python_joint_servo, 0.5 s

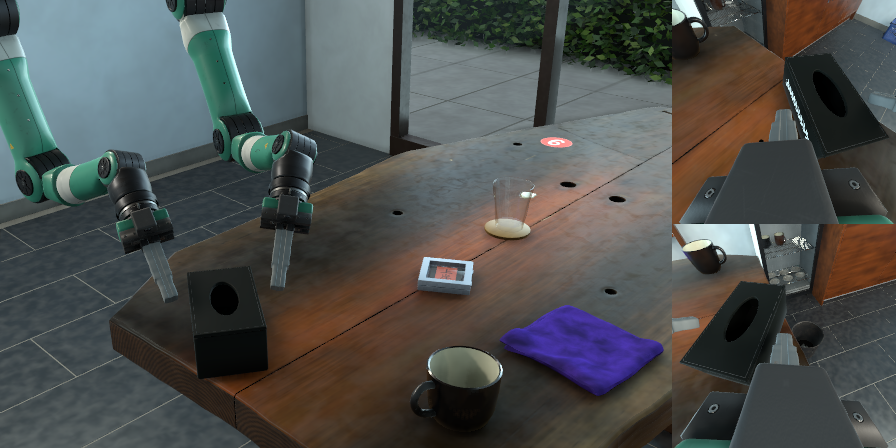R joints -23 15 99 157 61 -145, 513 -68 74, 84 -1 -55, -10 -98 -14, 0. L joints 1 28 80 -148 65 152, 564 91 74, 64 -47 -60, -48 -86 16, 0. Torso joints 193. Base. Camera 1540 -368 671, -79 45 -42, 50 87 0
right.servo_j([-0.407, 0.257, 1.726, 2.745, 1.071, -2.536])
right.gripper.move(0.000)
left.servo_j([0.015, 0.497, 1.392, -2.585, 1.140, 2.661])
left.gripper.move(0.000)
torso.move(0.193)
base.move(0.000, 0.000, 0.000)

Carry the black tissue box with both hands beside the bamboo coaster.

right.servo_j([-0.419, 0.315, 1.613, 2.789, 1.104, -2.503])
left.servo_j([-0.045, 0.565, 1.294, -2.697, 1.235, 2.775])
